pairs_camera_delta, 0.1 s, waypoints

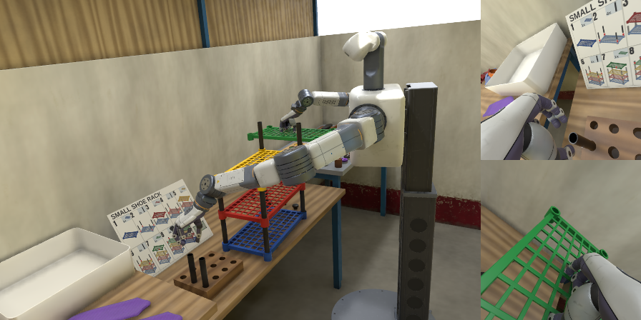R 259 -138 2011, 10 95 30, -81 -10 57, 32, tips 16 13 124, 16 76 125, 6 45 62, -10 43 56, -22 42 51. L -176 279 1302, 9 95 31, 99 -11 5, 34, tips 15 -22 125, 23 -72 126, 6 -71 125, -10 -40 66, -22 -39 59. Base. Camera 848, -10 -95 -30

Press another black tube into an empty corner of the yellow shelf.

R: position x=+0 y=+0 z=+0 rotation rx=-0.1 ry=-0.5 rz=-0.2 grip=-14 thumb thumb_x=+1 thumb_y=+17 thumb_z=-2 index index_x=+1 index_y=-16 index_z=-3 middle middle_x=+0 middle_y=+0 middle_z=+0 ring ring_x=+1 ring_y=-1 ring_z=+1 little little_x=+1 little_y=+0 little_z=+1 | L: position x=-6 y=+44 z=+5 rotation rx=-0.4 ry=-1.4 rz=-0.3 grip=+1 thumb thumb_x=+0 thumb_y=+0 thumb_z=+0 index index_x=+0 index_y=+0 index_z=+0 middle middle_x=+0 middle_y=-1 middle_z=+0 ring ring_x=+0 ring_y=+0 ring_z=+0 little little_x=+0 little_y=+0 little_z=+0 | base forward=+0 left=+0 turn_left=+0.0
